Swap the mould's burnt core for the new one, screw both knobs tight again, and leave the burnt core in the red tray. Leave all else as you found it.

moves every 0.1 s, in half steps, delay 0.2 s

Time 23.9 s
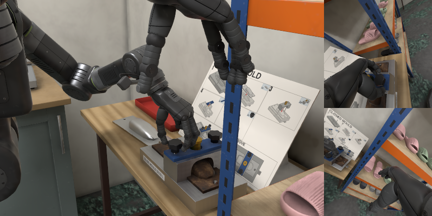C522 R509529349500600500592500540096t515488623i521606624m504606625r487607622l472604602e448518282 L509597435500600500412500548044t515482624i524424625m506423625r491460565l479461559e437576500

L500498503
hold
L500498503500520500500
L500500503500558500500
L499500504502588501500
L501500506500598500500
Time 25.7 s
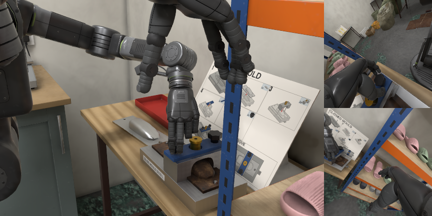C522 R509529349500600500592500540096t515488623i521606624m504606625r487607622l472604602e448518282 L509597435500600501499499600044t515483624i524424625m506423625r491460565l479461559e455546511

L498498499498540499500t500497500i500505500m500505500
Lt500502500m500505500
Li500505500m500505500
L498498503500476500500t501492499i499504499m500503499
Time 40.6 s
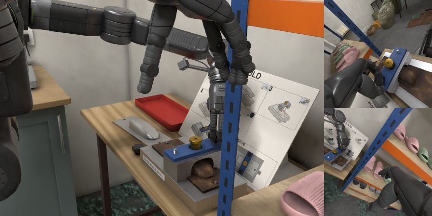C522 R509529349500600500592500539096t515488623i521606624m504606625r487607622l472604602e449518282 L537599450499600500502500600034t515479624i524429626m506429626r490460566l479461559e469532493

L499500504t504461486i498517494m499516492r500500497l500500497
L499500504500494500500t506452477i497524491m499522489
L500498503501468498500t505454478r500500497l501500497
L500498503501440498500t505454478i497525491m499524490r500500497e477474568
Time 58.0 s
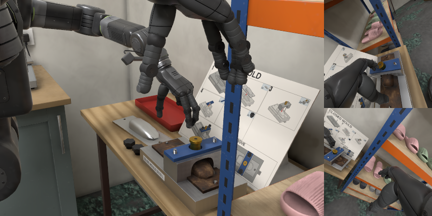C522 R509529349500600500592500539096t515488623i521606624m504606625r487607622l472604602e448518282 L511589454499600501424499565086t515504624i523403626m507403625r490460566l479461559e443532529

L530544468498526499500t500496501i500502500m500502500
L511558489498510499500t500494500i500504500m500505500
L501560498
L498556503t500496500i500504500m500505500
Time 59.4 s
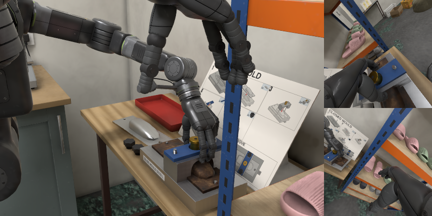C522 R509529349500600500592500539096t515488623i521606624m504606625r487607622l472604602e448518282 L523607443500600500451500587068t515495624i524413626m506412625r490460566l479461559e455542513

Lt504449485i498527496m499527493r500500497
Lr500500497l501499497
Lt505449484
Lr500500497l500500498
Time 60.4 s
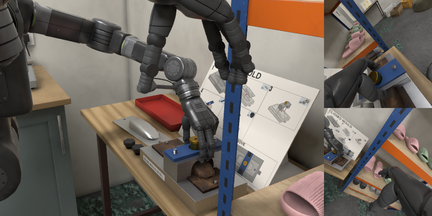C522 R509529349500600500592500540096t515488623i521606624m504606625r487607622l472604602e448518282 L523607443500600500451500587063t515492625i523414626m506414625r490459558l479460552e455542513

L497476500
L499456502
L500434500
L500418500t505448484i499527496r500498499
L498408499
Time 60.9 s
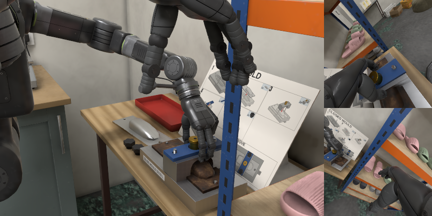C522 R510529349500600500592500539096t515488623i521606624m504606625r487607622l472604602e449518282 L523605443499600500451499587063t515492625i523414626m506413625r490459556l478459551e455541514

L500410500
L500416500
L494426508e503462510
L488432519e494464518
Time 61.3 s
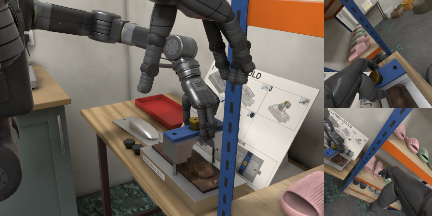C522 R510529349500600500592500540096t515488623i521606624m504606625r487607622l472604602e448518282 L523590443500600500451500587063t515492625i524414626m506414625r490457556l478459551e455534516

L470458548e469482539
L453488575e444498558
L442508597e432504564
L439510597e427502560
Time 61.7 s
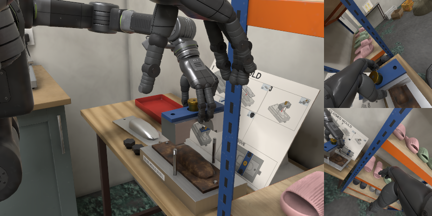C522 R510529349500600500592500540096t515488623i521606624m504606625r487607622l472604602e448518282 L521580447500600500451500587063t515492625i524414626m506414625r490457555l478459551e453529521

L441508594e424500555
L443508592e424500547
L443508592e420500544
L441508591e419500538
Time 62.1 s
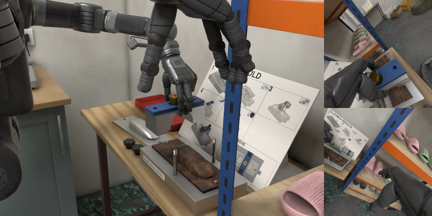C522 R510529350500600500592500540096t515488623i521606624m504606625r487607622l472604602e448518282 L509584466500600500451500587063t515492625i524414626m506414625r490457556l478459551e437531534

L441506594e417496534
L441506594e422494528
L443506592e424494522
L443508592e425492517
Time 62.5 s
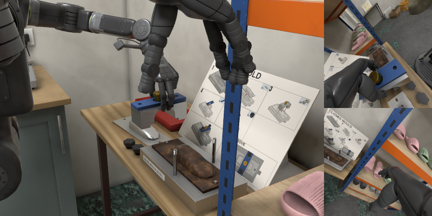C522 R510529349500600500592500540096t515488623i521606624m504606625r487607622l472604602e448518282 L497588486500600500451500587063t515492625i524414626m506414625r490457556l478459551e419531542

L443508592e432492512
L443508592e434492509
L443508592e438486507
L443508592e443490504
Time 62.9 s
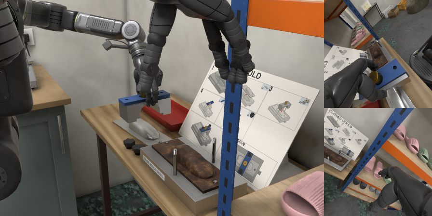C522 R509529350500600500592500540096t515488623i521606624m504606625r487607622l472604602e448518282 L486592505500600500451500587063t515492625i524414626m506414625r490457555l478459551e403530546

L444506591e450492502
L444508591e459490501
L445508592e464488500
L444508591e472488501
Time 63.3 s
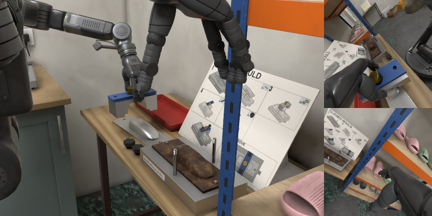C522 R509529350500600500592500540096t515488623i521606624m504606625r487607622l472604602e448518282 L474596524500600500451500587063t515492625i524414626m506414625r490457556l478459551e391529547

L444508591
L444510591
L445512589
L446516588
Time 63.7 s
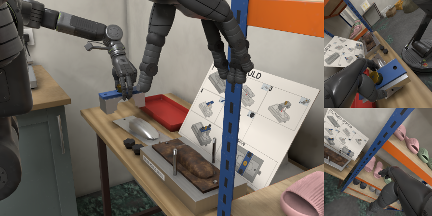C522 R509529350500600500592500539096t515488623i521606624m504606625r487607622l472604602e448518282 L462601544500600500451500587063t515492625i524414626m506414625r490457556l478459551e384527547

L446520588
L448520586
L453518575
L462518561
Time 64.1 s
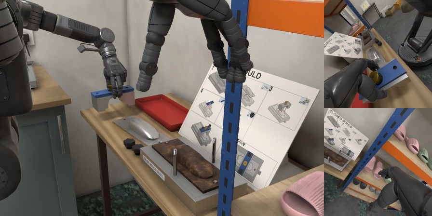C522 R509529350500600500592500540096t515488623i521606624m504606625r487607622l472604602e448518282 L451607563500600499451501587063t515492625i524414626m506414625r490457556l478459551e384529547

L475522539
L488522519
L498510503
hold
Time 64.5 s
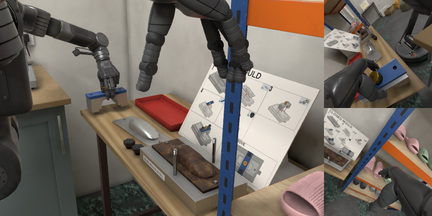C522 R509529350500600500592500540096t515488623i521606624m504606625r487607622l472604602e448518282 L443613577500600499451501587063t515492625i524414626m506414625r490457556l478459551e390535546

L500488497
hold
hold
hold
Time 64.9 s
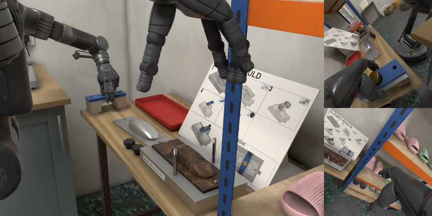C522 R509529350500600500592500539096t515488623i521606624m504606625r487607622l472604602e448518282 L442616577500600500451500587063t515492625i524414626m506414625r490457556l478459551e392537546

L498498499t502472496i499513499m500514498
L498496499t499500500i500501500m500501500
Lt500501500i500499500m500499500
Lt500501500i500499500m500499500
L500498500t500501500i500498500m500498500
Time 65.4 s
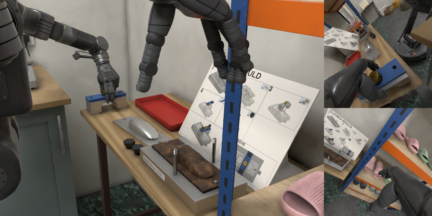C522 R509529350500600500592500539096t515488623i521606624m504606625r487607622l472604602e448518282 L442617577500600500451500587064t515492625i524413626m507413625r490457556l478459551e392537545

Lt500502500i500498500m500498500
Lt500508499i500491500m500492500r500502504l500500502
L501496498t500511499i499490500m500487499l500501503e502490501
L501474498t500508500i499491500m500490500r500502507l501502506
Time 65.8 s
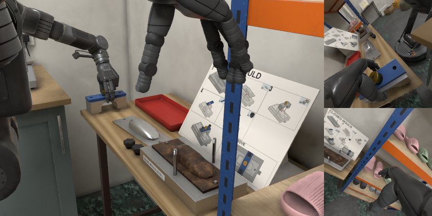C522 R509529349500600500592500540096t515488623i521606624m504606625r487607622l472604602e448518282 L442616577500600500451500587071t515496625i524410626m507410626r490457556l478459551e393537546

L503446500t500495501i499503500m500504500r500501508l501502507
L505420491t500489501i500511500m500512500
L513408480500498500500t500488500
L530428452500486500500t500496500i500509500m500505500
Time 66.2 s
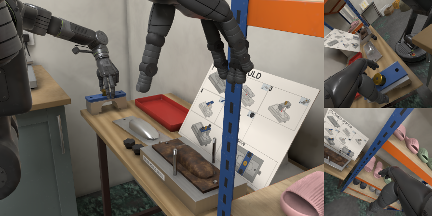C522 R509529350500600500592500540096t515488623i521606624m504606625r487607622l472604602e448518282 L442609577500600500451500587083t515501625i523404626m507403626r490460564l479461558e390533546

L549458422500472500500t500498500i500503500m500505500
L557482402499466502500t500501500i500499500m500501500
L561490400498464499500t500487499i500503499m500506499r500500499l500500499
L561494400498464499500t500500499i500500499m500502500r500501500l500501500
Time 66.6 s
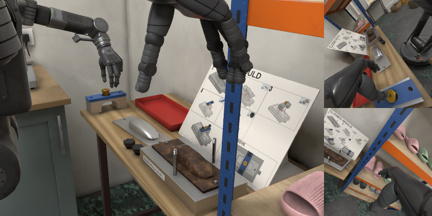C522 R509529349500600500592500539096t515488623i521606624m504606625r487607622l472604602e448518282 L449596566500600501440499580066t515494625i523414626m507413625r490459566l479461560e380525546

L561494400498464499500t500493500i500504500m500505500r500500499l500500499
L562496399500464500500t500504500i501500500m500499500r500500501l500500501
L561496400500464500500i500501500
L562496399498464499500e523500506
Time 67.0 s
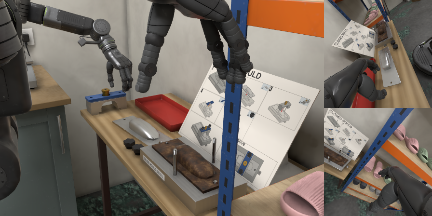C522 R509529349500600500592500539096t515488623i521606624m504606625r487607622l472604602e448518282 L461595545499600500422499563057t515488624i523415625m507417625r490460566l479461559e374523546

L561494400498464499500e533506506
L562492401498464499500e546516506
L560496402500464500500l500500499e560526504
L561494403500464500500e572530503
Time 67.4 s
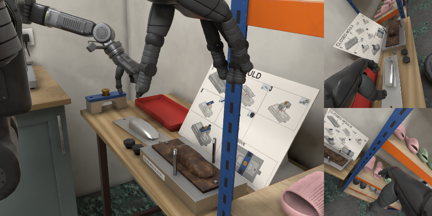C522 R509529349500600500592500539096t515488623i521606624m504606625r487607622l472604602e448518282 L474594524499600500409499541060t515491624i523416625m507415625r490460567l479461560e379523547

L562494401500462500500e584534500
L561494403500462497500
L561494403500462497500
L561494403500464500500
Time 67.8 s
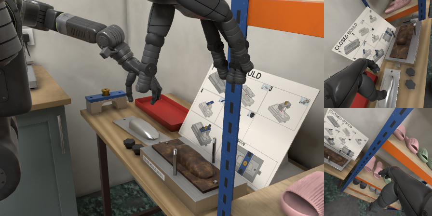C522 R509529349500600500592500539096t515488623i521606624m504606625r487607622l472604602e448518282 L486593503499600500401499517061t515491624i523416625m507415625r490460567l478461559e393529547

L562494401500464500500
L561494403500464500500e627544442
L558494403500464500500e627534429
L558494403501464498500e624528417
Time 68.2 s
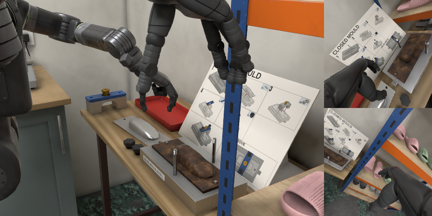C522 R509529349500600500592500539096t515488623i521606624m504606625r487607622l472604602e448518282 L499592483500600500400500491061t515491624i523416625m507415625r490460567l478461559e417540541

L558494403501464498500
L558496403500466500500
L555500408500468500500
L541518428500476500500
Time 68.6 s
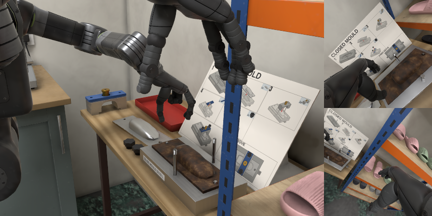C522 R509529349500600500592500539096t515488623i521606624m504606625r487607622l472604602e448518282 L511591462500600500406500466061t515491624i523416625m507415625r490460567l478461559e443547524

L527536453500484500500e535516436
L512554479e512518466
L505562494
L499568502
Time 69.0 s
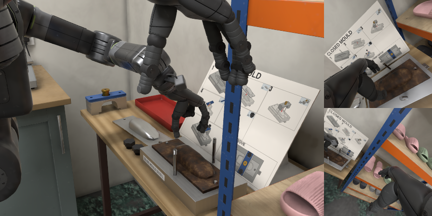C522 R509529349500600500592500539096t515488623i521606624m504606625r487607622l472604602e449518282 L519596449499600500413499451061t515491624i523416625m507415625r490460567l478461559e456551506

L499564502t500497500i500503500m500503500
L499562502t500495500i500505500m500505500
L500552500t500495500i500505500
L499530502t500495500i500505500m500505500
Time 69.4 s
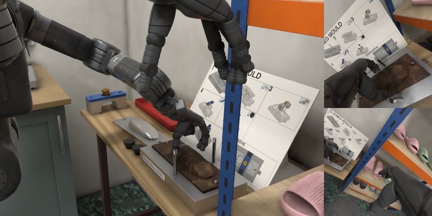C522 R509529349500600500592500540096t515488623i521606624m504606625r487607622l472604602e449518282 L520610448499600500413499451058t515490624i523417625m507416625r490460567l478461559e454557503

Lt500501500i500500501m499500500
Lt501482498i499509500m499508499r500500498l501500499
Lt503463490i499519497m499517496r500500497l501500497
L498504503t505450481i498527493m499525492
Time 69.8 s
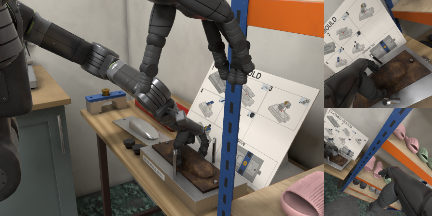C522 R509529349500600500592500539096t515488623i521606624m504606625r487607622l472604602e449518282 L520615448500600500413500451054t515488624i524419626m506419625r490460567l478461559e453560502

Lr500500497
Lt505451481i498528493m500526492r500500497l501500498
Ll501499498
Lr500500497l500499498
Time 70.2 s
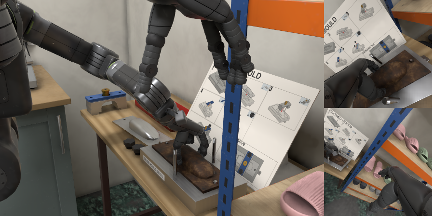C522 R509529349500600500592500540096t515488623i521606624m504606625r487607622l472604602e449518282 L520615448500600500413500451049t515484624i524420625m506420625r490460563l479461556e453560502

L499504502r500500497l500500498
hold
Lr500499497l500500498
hold
L499500502
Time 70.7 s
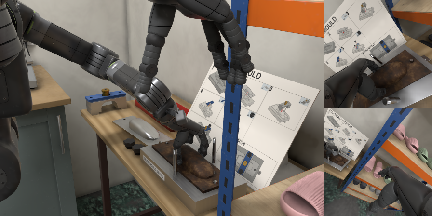C522 R509529349500600500592500540096t515488623i521606624m504606625r487607622l472604602e449518282 L520615448500600500413500451049t515484624i524420625m507420625r491460559l479461553e453560502

L499496502t505451480i497528493r499499499l500499499
L499492502e504492501
L499490502e506490502
L499486502r500499499l500499499
L499480502
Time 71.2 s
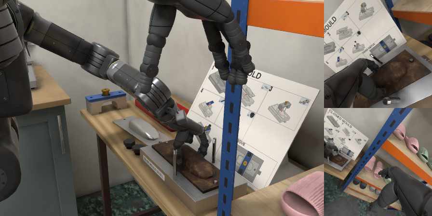C522 R509529349500600500592500539096t515488623i521606624m504606625r487607622l472604602e448518282 L520615448499600500413499451049t516484624i524420625m507420625r490458557l479459552e453559502

L500472500
L500466500
L500450500
L500438503
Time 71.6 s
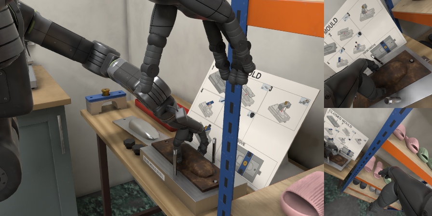C522 R510529349500600500592500539096t515488623i521606624m504606625r487607622l472604602e449518282 L519614448499600500413499451049t516484625i524420625m507420625r490458556l478459551e454558502

L500422503
L498410503e517462508
L487398510e514456518
L471398523e504456531
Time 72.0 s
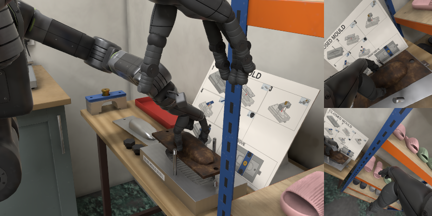C522 R510529349500600500592500540096t515488623i521606624m504606625r487607622l472604602e449518282 L520603448499600500413499451049t515484625i524420625m507420625r490458556l478458551e455555504

L451416543e484468549
L436438562e465478564
L428466575e446486575
L427484583e432492576
